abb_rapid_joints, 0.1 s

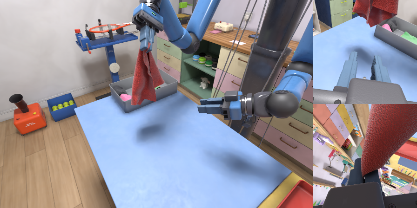R joints -3 23 122 36 -102 106, 582 -65 418, 50 59 -63, -81 6 -58, 7. L joints 13 -12 112 68 -77 -74, 464 99 229, 49 -81 -32, -86 -52 0, 27. Torso joints 777. Base. Camera 850 402 607, -42 -66 -62, -83 56 -3
T_ROB_R: MoveAbsJ [-2.7,23.2,121.6,35.5,-102.3,105.8], vmax, fine, tool0;
T_ROB_R: g_MoveTo 6.9;
T_ROB_L: MoveAbsJ [13.1,-11.8,112.5,67.8,-76.8,-74.0], vmax, fine, tool0;
T_ROB_L: g_MoveTo 27.2;
Set_torso [776.6];
Set_base [0.0,0.0,0.0];

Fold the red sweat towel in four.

T_ROB_R: MoveAbsJ [-2.9,24.9,120.5,36.1,-104.9,102.7], vmax, fine, tool0;
T_ROB_R: g_MoveTo 6.5;
T_ROB_L: MoveAbsJ [13.0,-10.9,111.4,68.5,-77.1,-74.3], vmax, fine, tool0;
